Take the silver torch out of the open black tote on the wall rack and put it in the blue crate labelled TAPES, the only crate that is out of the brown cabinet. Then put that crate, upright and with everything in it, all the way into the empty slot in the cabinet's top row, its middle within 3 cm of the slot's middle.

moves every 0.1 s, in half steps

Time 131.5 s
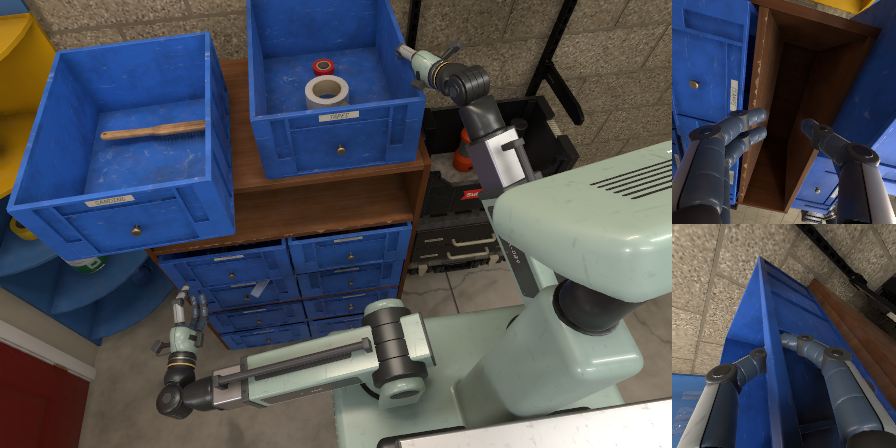C557 R537654463462537585560579492012t500489644i512503644m488532646e570646393 L407735353493505600481402504038t500528646i512473646m488473646e436726297

Rt500524487
Ri500485492
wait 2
R502498500503500506500
R502494500505500510500
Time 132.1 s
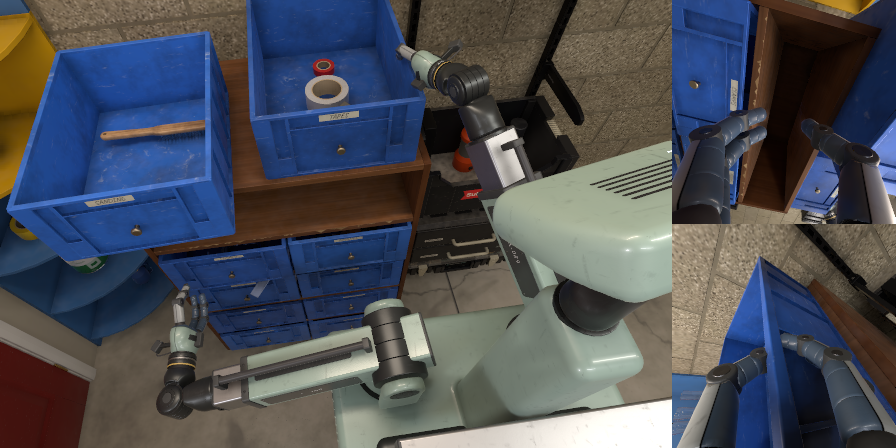C557 R537654463462537585561579493011t500489644i512503644m488532646e570646393 L407735353493505600481402504038t500528646i512473646m488473646e436726297

R502490500507500513500
R504486500509500515500
R504480500511500517500
R504474498512500519500
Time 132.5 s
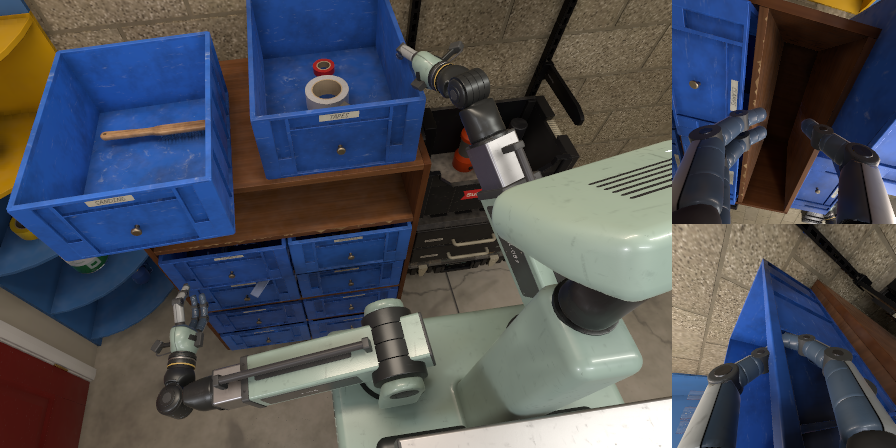C557 R537654463461533586558581495012t500490644i512505645m488535646e571647392 L407735354493505600481402504038t500528646i512473646m488473646e436726297

R504468498512500519500t500521488i500482490m500474493
R504464498511502517500m500475494
R502464498
R502468498 L502498498
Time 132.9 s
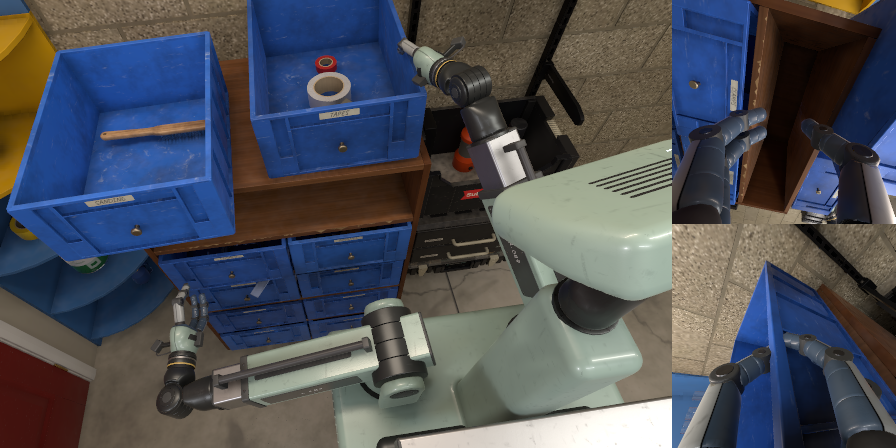C557 R537650463461531587558582497013t500491645i512506646m488537645e571646392 L407735354493505600481402504038t500528646i512473646m488473646e436726297

R504470496508500523500
R504476496508500527500i500480488
R504482496509498529500
R502486498507500530500
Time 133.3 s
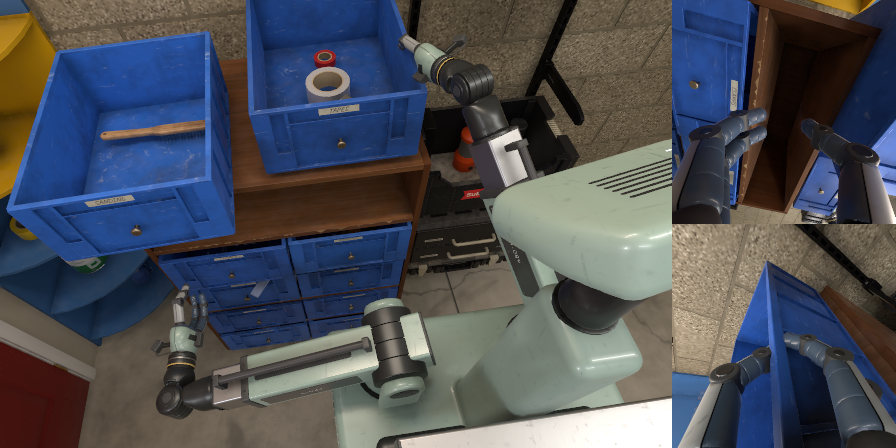C557 R537647463460528587555584498014t500491645i512506646m488537645e571645391 L407735353493505600481402504038t500528646i512473646m488473646e436726297

R504490498506500528500
hold
R504490498506500524500
R502490498
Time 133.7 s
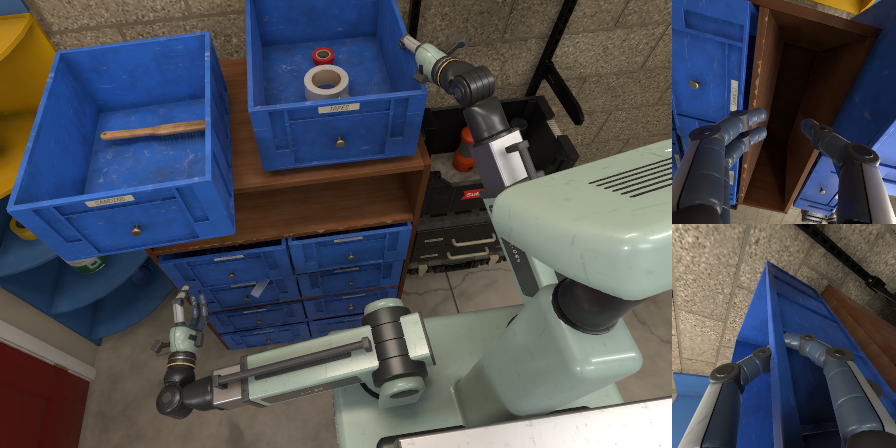C557 R537647463459527587553585499014t500491645i512506646m488538645e572646391 L407735353493505600481402504038t500528646i512473646m488473646e436726297

Ri500478487m500473496
R502490498506500522500
R508486495504496522500
R513482493504492522500
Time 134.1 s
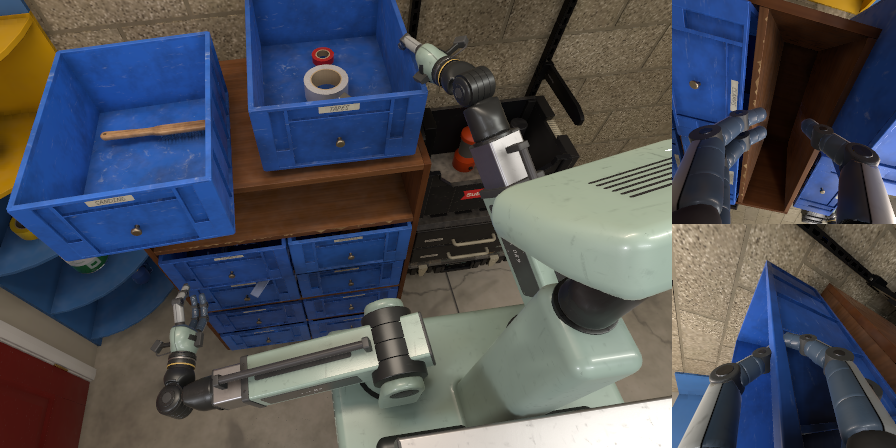C557 R538647462459526587552585499014t500491645i512506645m488538645e572646391 L407735354493505600481402504038t500528646i512473646m488473646e436726297

R519476490504488522500
R523470488504484522500
R527468486504480520500
R531468483504476520500
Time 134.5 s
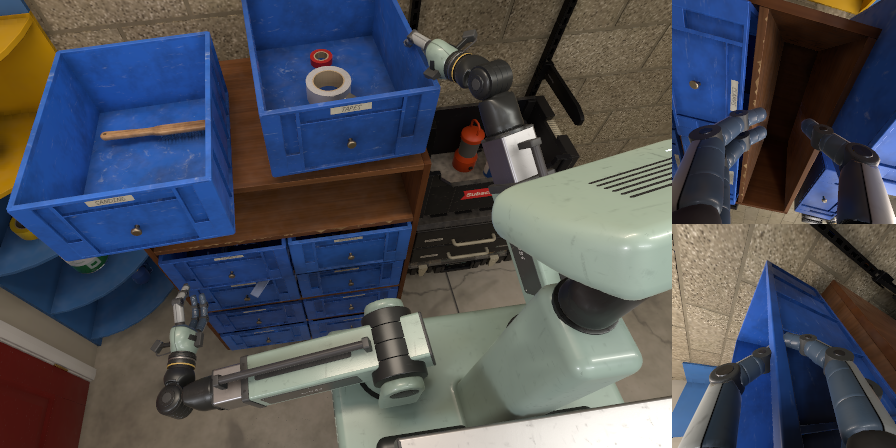C557 R541644461451527583552586503014t500491645i512506645m488538645e577644392 L407735353493505600481402504038t500528646i512473646m488473646e436726297

R535468481504474518500
R538470479504470520500t500519489
R542472474504468520500
R544474472504464520500
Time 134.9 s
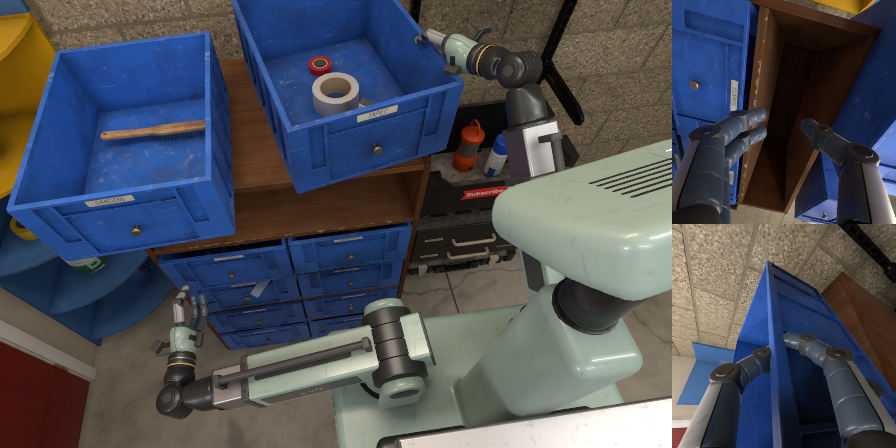C557 R546641458439527574551585511014t500491645i512506646m488538645e587641394 L407735353493505600481402504038t500528646i512473646m488473646e436726297

R543474468504462518500
R541476466504462518500i500477486
R539480465502462520500
R535482465502462520500
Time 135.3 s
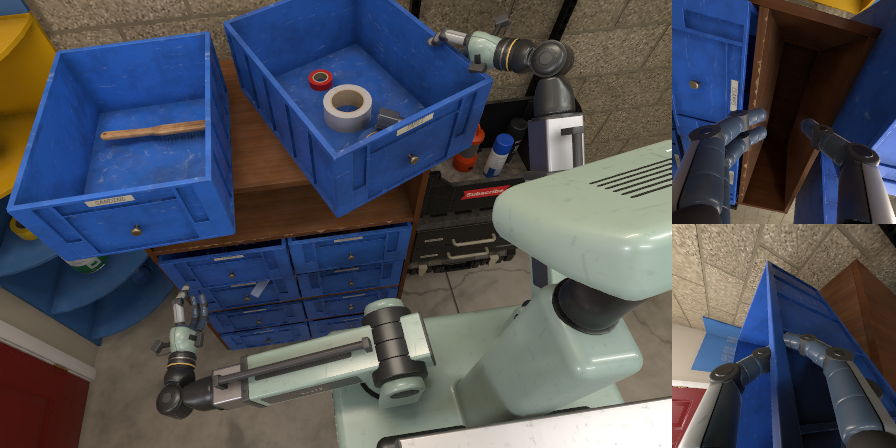C557 R552639453425527561549584522014t500491645i512506645m488538645e599639396 L407735353493505600481402504038t500528646i512473646m488473646e436726297

R531484467500460520500
R527486466500460520500
R523488464498460518500
R519488460498460518500
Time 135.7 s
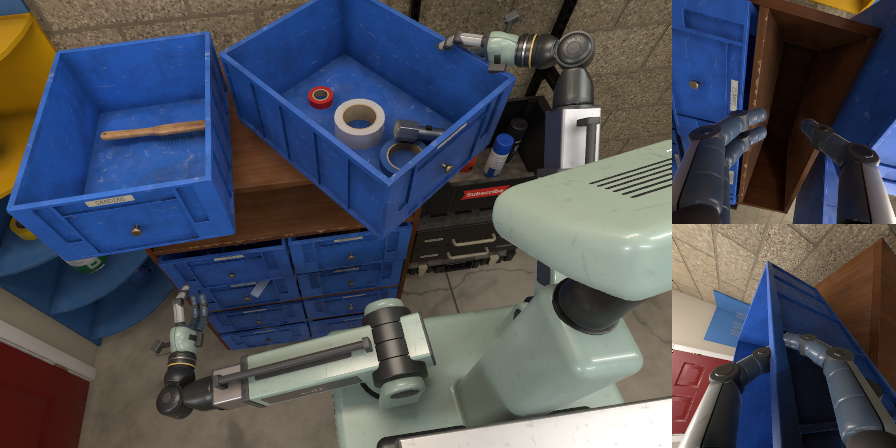C557 R556638447414526545543584534014t500491645i512506645m488538645e608638400 L407735353493505600481402504038t500528646i512473646m488473646e436726297

R510490457496460518500t500522486i500482491
R504492453496460518500
R498494450494460519500
R493494446493462517500
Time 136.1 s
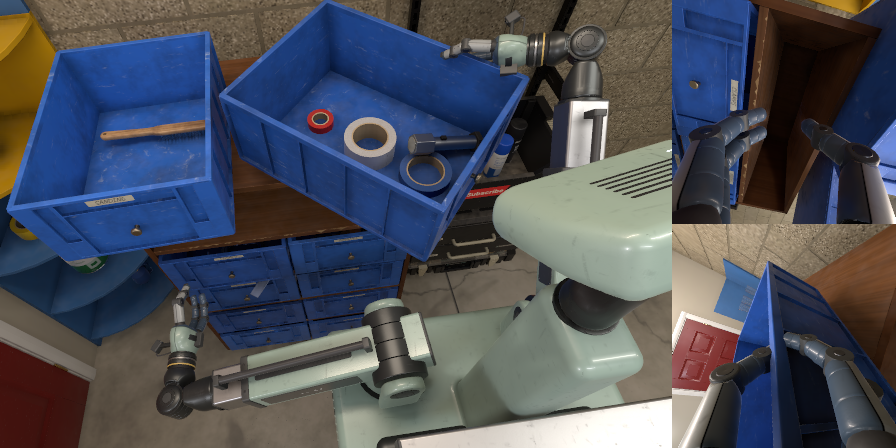C557 R557637440407526526535583544014t500491645i512506646m488539645e612637404 L407735353493505600481402504038t500528646i512473646m488473646e436726297

R489492441491462517500
R483492437491462515500
R474492432489460515500
R468492428489460515500
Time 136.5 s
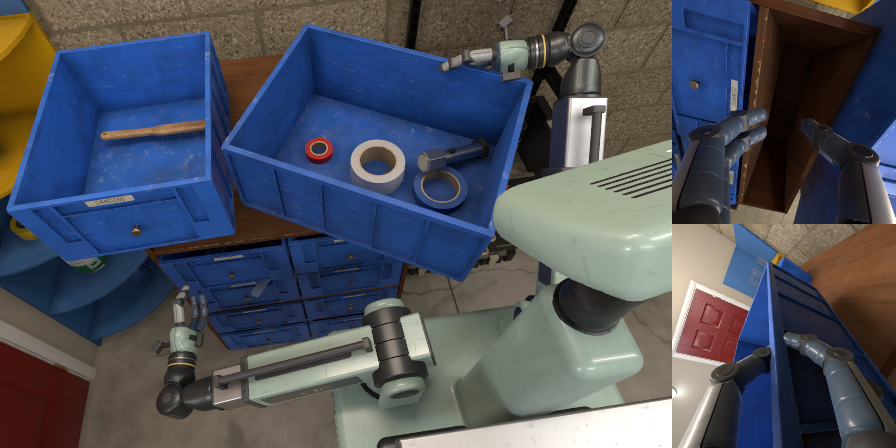C557 R554637429404526507526582551014t500491645i512507646m488539645e612637406 L407735353493505600481402504038t500528646i512473646m488473646e436726297

R464494429489462513500
R462492431489466513500
R462492435489470513500
R463492439487472513500
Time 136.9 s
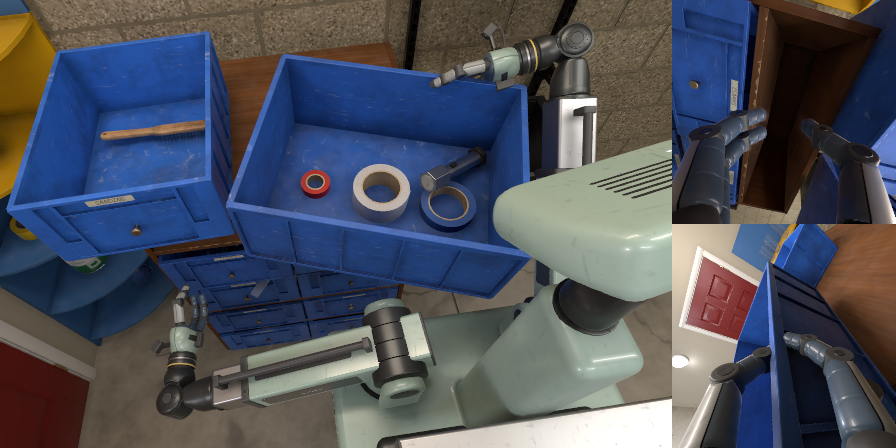C557 R548637418404526489516581556014t500491645i512507646m488539645e607637405 L407735353493505600481402504038t500528646i512473646m488473646e436726297

R465492445487476511500
R468494451485478511500
R470494458485482509500
R475494466485486509500
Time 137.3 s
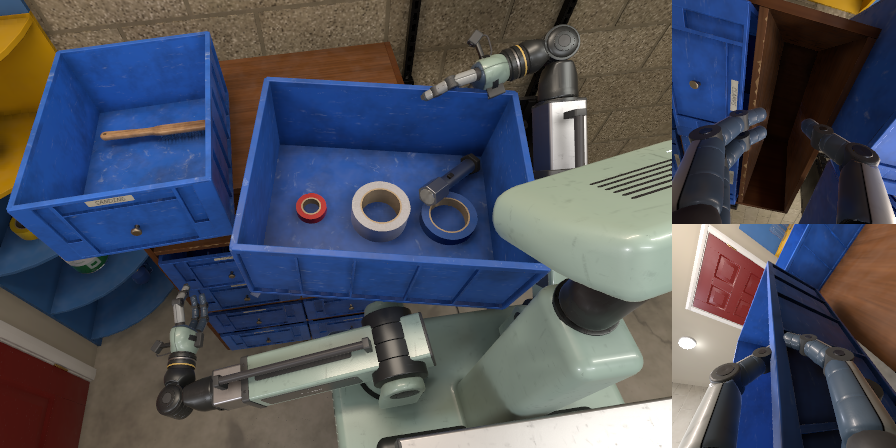C557 R542637410406526478509581558014t500491645i512506646m488539645e602637404 L407735353493505600481402504038t500528646i512473646m488473646e436726297

R484492477485490509500
R493492487
hold
R500494498476500504500
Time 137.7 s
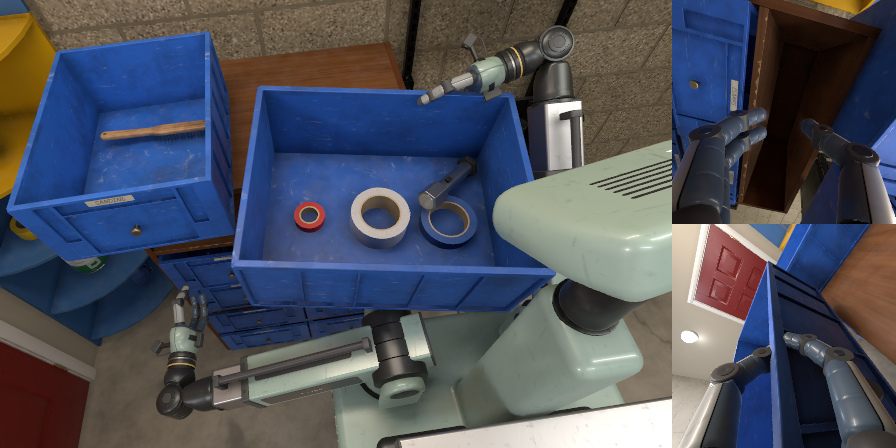C557 R541637408407526475506580559014t500491645i512507646m488539645e600637404 L407735353493505600481402504038t500528646i512473646m488473646e436726297

R502494500472500502500
R502494502470500501500
R502494502470500503500
R502494502474500502500
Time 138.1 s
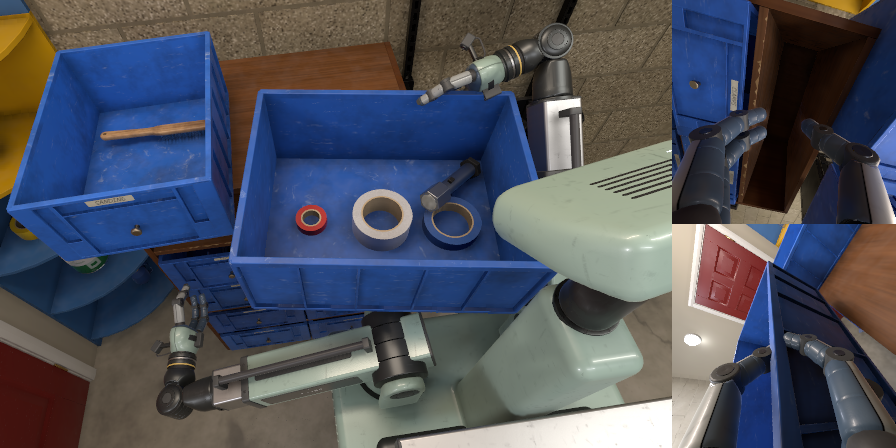C557 R541637408407527474509584554014t500491645i512507646m488539645e599636404 L407735353493505600481402504038t500528646i512473646m488473646e436726297

R502494500476502504500
hold
R502494500478500506500
hold
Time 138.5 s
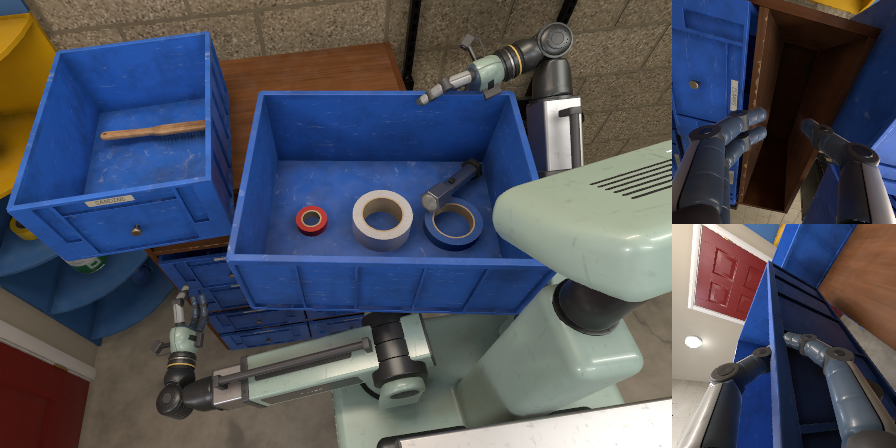C557 R540637407408528473511585552015t500491645i512507646m488539645e599636404 L407735353493505600481402504038t500528646i512473646m488473646e436726297

hold
R498494496480498506500
R491494489480494506500
R482494481480492506500
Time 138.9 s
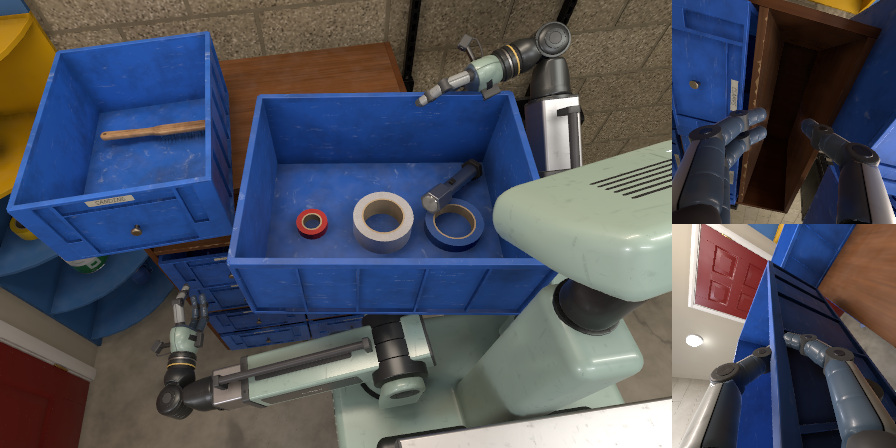C557 R540638407408528472510585552015t500491645i512507646m488539645e598636405 L407735353493505600481402504038t500528646i512473646m488473646e436726297

R478494476478488506500
R471494468479486508500
R469494465481482508500
R466492457481480508500
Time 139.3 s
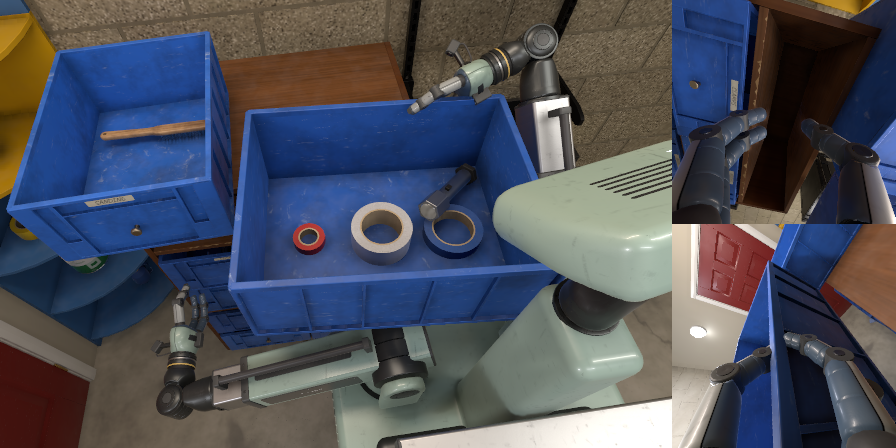C557 R535638401411528464506585552015t500491645i512507646m488539645e594636404 L407735353493505600481402504038t500528646i512473646m488473646e436726297

R464492451481478508500
R463492447480476506500
R459492447480474506500
R446494454482472506500
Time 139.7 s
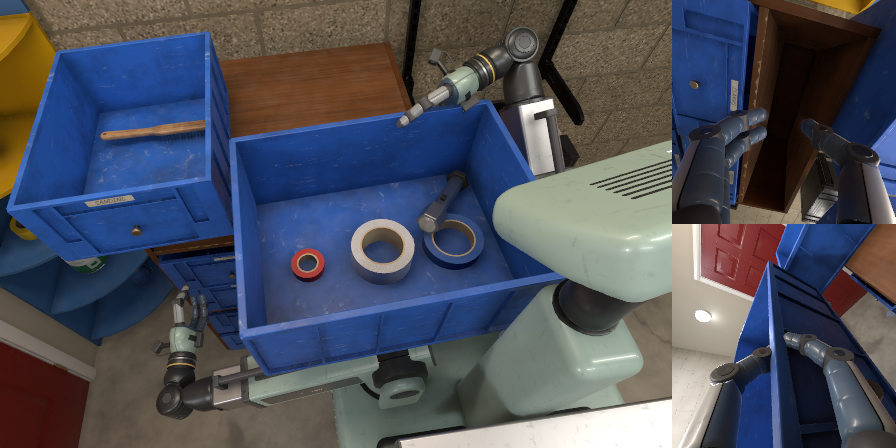C557 R529637393416528453499585552015t500491645i512507646m488539645e586636403 L407735353493505600481402504038t500528646i512473646m488473646e436726297

R428494460482470506500
R409494466482472506500
R393492467480476506500
R385492468480484504500
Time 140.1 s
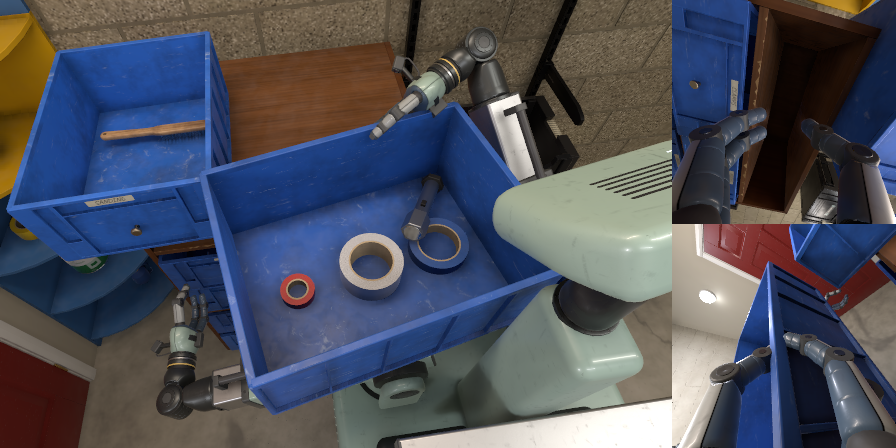C557 R514638386424527440489585552015t500491645i512507646m488539645e572636405 L407735353493505600481402504038t500528646i512473646m488473646e436726297

R381492468
R380492464
R380494460
R382494456480504500500
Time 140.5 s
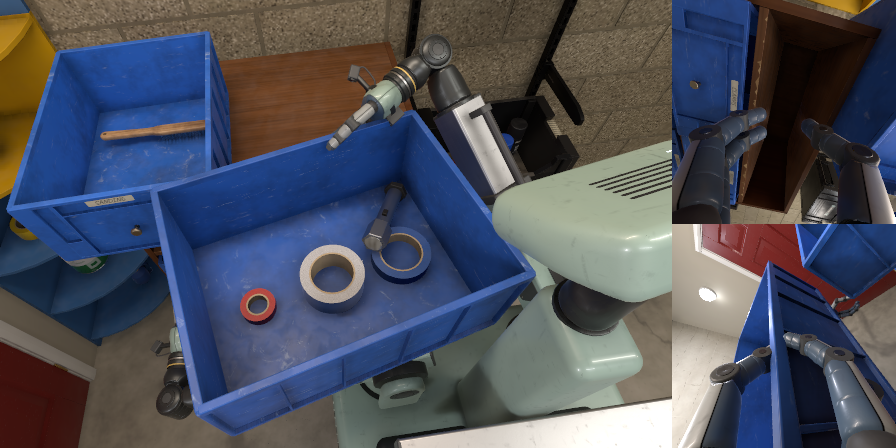C557 R495638380426527438487585552015t500491645i512507646m488539645e554636402 L407735353493505600481402504038t500528646i512473646m488473646e436726297

R383494452480508500500
R387492445478512500500
R391492441476516498500
R396492435472518496500
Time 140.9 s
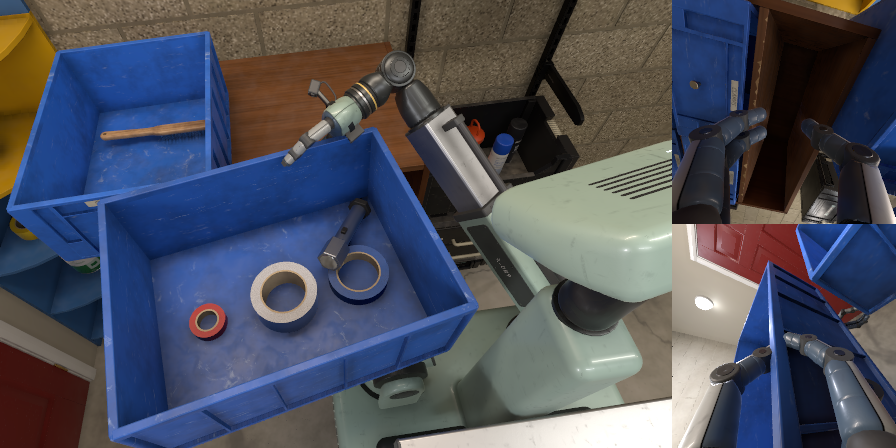C557 R476638372423526442491585551015t500491645i512507646m488539645e540636394 L407735353493505600481402504038t500528646i512473646m488473646e436726297

R402494432470520497500
R414494431466520497500
R426492434462520497500
R441492439462520497500
